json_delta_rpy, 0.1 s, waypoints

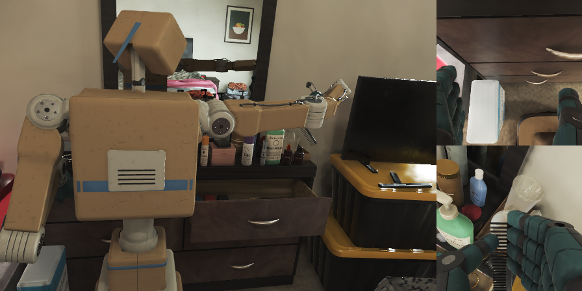R 517 -790 515, 76 17 -62, 43 -85 29, 12, tips 0 -31 180, 43 7 184, 14 7 184, -14 7 184, -43 7 184. L 349 297 160, 57 1 -82, 0 -100 -1, 156, tips 0 97 180, 43 -93 183, 14 -93 183, -14 -93 183, -43 -93 183. Camera -917 -37 868, 92 -21 -33, -20 -98 8

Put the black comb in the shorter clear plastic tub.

{"right": {"position": {"x": 64.3, "y": 4.8, "z": 34.8}, "rotation": {"roll": 9.1, "pitch": -13.1, "yaw": -8.0}, "grip": 0.00, "thumb": {"thumb_x": 0.0, "thumb_y": 18.1, "thumb_z": -6.3}, "index": {"index_x": 0.0, "index_y": -8.2, "index_z": -3.5}, "middle": {"middle_x": 0.0, "middle_y": -8.2, "middle_z": -3.5}, "ring": {"ring_x": 0.0, "ring_y": -8.2, "ring_z": -3.5}, "little": {"little_x": 0.0, "little_y": -8.2, "little_z": -3.4}}, "left": {"position": {"x": -0.4, "y": -0.1, "z": -0.3}, "rotation": {"roll": -0.1, "pitch": -0.4, "yaw": -0.8}, "thumb": {"thumb_x": 0.0, "thumb_y": 0.1, "thumb_z": 0.0}, "index": {"index_x": 0.0, "index_y": -0.1, "index_z": 0.0}, "middle": {"middle_x": 0.0, "middle_y": -0.1, "middle_z": 0.0}, "ring": {"ring_x": 0.0, "ring_y": -0.1, "ring_z": 0.0}, "little": {"little_x": 0.0, "little_y": -0.1, "little_z": 0.0}}}
